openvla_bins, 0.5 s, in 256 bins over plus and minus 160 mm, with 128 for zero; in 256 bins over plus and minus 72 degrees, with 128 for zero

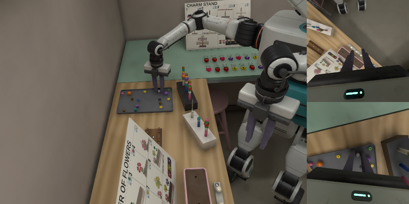R 32 -64 1356, 9 75 66, 92 19 -33, 25. L 290 108 698, 9 75 66, 75 38 -54, 30. Base. Camera 864, -9 -75 -66

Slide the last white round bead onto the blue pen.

128 128 128 128 127 127 0 128 128 128 128 128 128 60 128 128 128
